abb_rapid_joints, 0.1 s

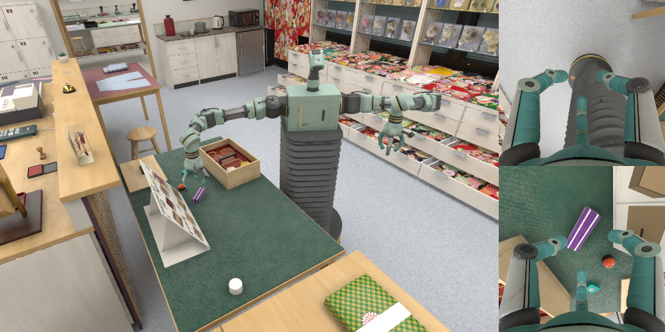R joints 66 81 -59 80 -135 118 -117, 400 -614 95, 0 -1 -100, -26 -97 1, 76, tips 0 -34 147, 45 26 147, -45 26 147. L joints 108 72 -86 132 -117 127 -11, 330 330 200, 0 1 -100, 89 -46 0, 50, tips 0 33 146, 28 -17 147, -29 -16 146. Torso joints 303. Base. Camera 1620 -316 972, -84 -2 -55, 0 100 -4
T_ROB_R: MoveAbsJ [65.9,80.9,-59.5,80.3,-135.1,118.2,-116.9], vmax, fine, tool0;
T_ROB_R: g_MoveTo 76.1;
T_ROB_R: Set_thumb [0.0,-34.0,146.9];
T_ROB_R: Set_index [45.3,25.8,146.8];
T_ROB_R: Set_middle [-45.1,25.7,146.8];
T_ROB_L: MoveAbsJ [107.9,71.9,-86.2,132.0,-117.4,127.3,-10.6], vmax, fine, tool0;
T_ROB_L: g_MoveTo 50.0;
T_ROB_L: Set_thumb [0.0,33.2,146.5];
T_ROB_L: Set_index [28.4,-16.6,146.6];
T_ROB_L: Set_middle [-28.5,-16.4,146.3];
Set_torso [303.1];
Set_base [0.0,0.0,0.0];

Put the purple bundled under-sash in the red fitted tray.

T_ROB_R: MoveAbsJ [64.9,80.7,-59.3,80.0,-134.2,116.8,-116.1], vmax, fine, tool0;
T_ROB_R: g_MoveTo 76.6;
T_ROB_R: Set_thumb [0.0,-34.1,146.9];
T_ROB_R: Set_index [45.5,26.1,146.8];
T_ROB_R: Set_middle [-45.2,25.6,146.9];
T_ROB_L: g_MoveTo 50.1;
T_ROB_L: Set_thumb [0.0,33.9,146.4];
T_ROB_L: Set_index [28.3,-16.7,146.6];
T_ROB_L: Set_middle [-29.4,-16.8,146.6];
Set_base [-0.1,0.0,0.0];
